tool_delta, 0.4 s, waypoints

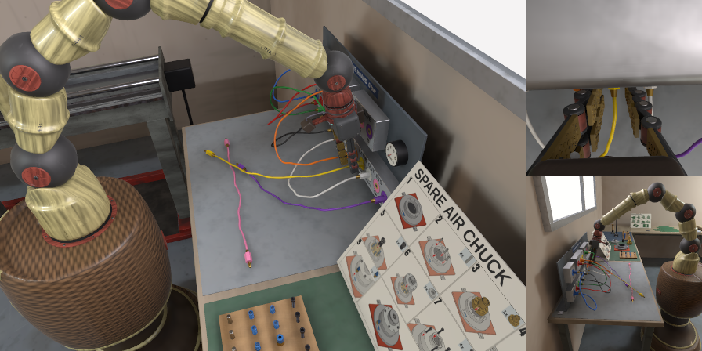R 167 643 754, 21 97 11, 21 7 -98, 27. Base. Camera 1506, -6 66 75, 100 9 0

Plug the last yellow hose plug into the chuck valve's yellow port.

R476482451503497483500
